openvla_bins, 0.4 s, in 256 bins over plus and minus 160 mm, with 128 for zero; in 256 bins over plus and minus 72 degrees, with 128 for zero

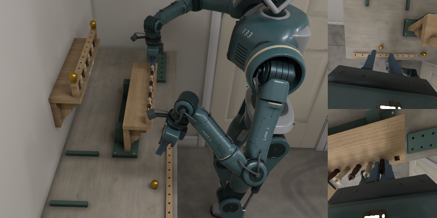R -49 -191 1636, -2 76 64, 2 -64 77, 14. L -9 125 1203, -36 67 65, 20 -62 76, 36. Base. Camera 1094, 2 -77 -64

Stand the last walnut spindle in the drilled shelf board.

128 125 125 128 128 128 61 128 128 128 128 128 128 83 128 128 128
